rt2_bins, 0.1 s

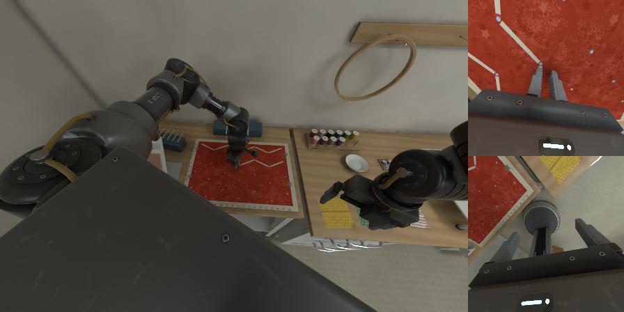R 353 -155 1108, 0 0 -100, 0 -100 0, 110. L 468 248 826, -2 1 -100, -100 -2 2, 16. Base. Head 32 56. Camera 109 38 1520, 47 30 -83, 53 -85 0

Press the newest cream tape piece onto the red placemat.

0 128 128 128 128 128 128 0 128 128 128 128 128 128 218 128 128 128 128 128
